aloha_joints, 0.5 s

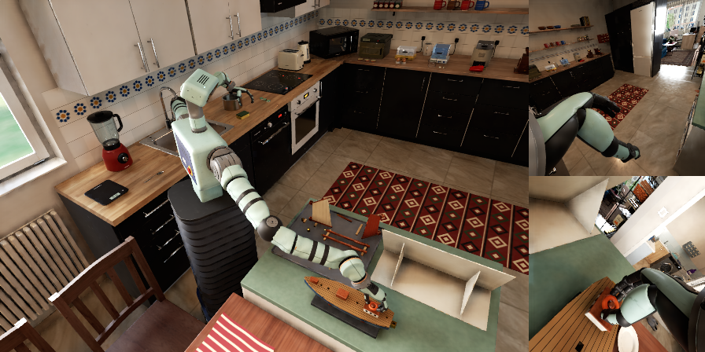R joints -1 71 -1 45 73 -46 39, 271 -818 125, 1 -1 -100, 47 -88 1, 25, tips 14 20 105, 18 58 105, 4 57 105. L joints -1 87 22 103 133 -77 45, 402 401 437, 0 -57 -82, -100 0 0, 62, tips 13 -2 105, 20 -77 106, 5 -77 106. Torso joints 411. Base. Camera -304 -1223 1164, 35 73 -58, 88 -48 -7
[-0.024, 1.513, 0.379, 1.801, 2.330, -1.342, 0.783, 0.77, 0.013, -0.002, 0.105, 0.020, -0.077, 0.106, 0.005, -0.077, 0.106, -0.024, 1.234, -0.013, 0.782, 1.268, -0.799, 0.688, 0.31, 0.014, 0.020, 0.105, 0.018, 0.058, 0.105, 0.004, 0.057, 0.105, 0.411, 0.000, 0.000, 0.000]

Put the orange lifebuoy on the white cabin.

[-0.024, 1.513, 0.378, 1.802, 2.330, -1.342, 0.783, 0.78, 0.013, -0.002, 0.105, 0.020, -0.077, 0.106, 0.005, -0.077, 0.106, -0.021, 1.232, -0.014, 0.778, 1.267, -0.798, 0.685, 0.63, 0.013, 0.004, 0.107, 0.019, 0.076, 0.107, 0.005, 0.073, 0.107, 0.411, 0.000, 0.000, 0.000]
